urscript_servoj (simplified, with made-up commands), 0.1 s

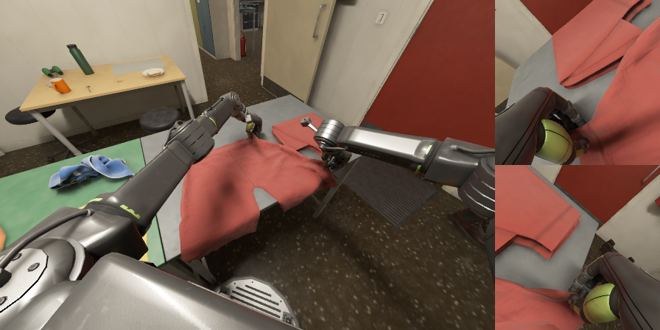R joints 93 19 -108 79 -121 82 -72, 605 -131 855, 1 1 -100, 75 -66 0, 0, tips 16 44 122, 21 57 125, 4 55 124, -13 53 122, -28 54 109. L joints 78 9 -49 11 76 -57 -49, 720 195 827, 1 0 -100, -78 62 -1, 14, tips 15 -32 124, 21 -60 126, 4 -62 125, -12 -61 122, -28 -63 110. Torso joints 362. Base. Head 18 48. Camera 100 25 1329, 63 21 -74, 31 -95 0
right: servoj([1.6291, 0.3339, -1.8889, 1.3783, -2.1057, 1.4355, -1.2589])
right: rq_move(255)
right: set_thumb([0.016, 0.044, 0.122])
right: set_index([0.021, 0.057, 0.125])
right: set_middle([0.004, 0.055, 0.124])
right: set_ring([-0.013, 0.053, 0.122])
right: set_little([-0.028, 0.054, 0.109])
left: servoj([1.3536, 0.1523, -0.8486, 0.1849, 1.3329, -0.9871, -0.8485])
left: rq_move(218)
left: set_thumb([0.015, -0.032, 0.124])
left: set_index([0.021, -0.060, 0.126])
left: set_middle([0.004, -0.062, 0.125])
left: set_ring([-0.012, -0.061, 0.122])
left: set_little([-0.028, -0.063, 0.110])
set_torso([0.362])
set_base([0.000, 0.000, 0.0000])
set_head([0.3141, 0.8362])

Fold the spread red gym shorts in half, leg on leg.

right: servoj([1.6666, 0.3329, -1.8708, 1.4085, -2.0765, 1.4780, -1.2598])
right: set_thumb([0.018, 0.060, 0.115])
right: set_index([0.020, 0.046, 0.121])
right: set_middle([0.004, 0.051, 0.122])
left: servoj([1.3495, 0.1708, -0.8520, 0.2291, 1.3234, -1.0026, -0.8192])
left: rq_move(240)
left: set_thumb([0.015, -0.036, 0.124])
left: set_index([0.021, -0.053, 0.125])
left: set_middle([0.004, -0.057, 0.125])
left: set_ring([-0.012, -0.056, 0.122])
left: set_little([-0.027, -0.057, 0.110])
set_base([0.000, 0.000, 0.0002])
